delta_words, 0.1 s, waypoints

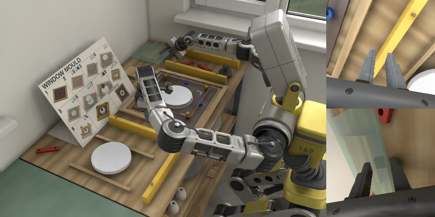R -13 966 1603, -66 67 34, 60 74 -31, 31. L -74 891 1017, 1 100 5, -20 5 -98, 18. Base. Camera 1773, -1 64 77, 100 2 0

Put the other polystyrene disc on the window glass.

R right 0 tipaway 0 close 31 L right 0 B500500500
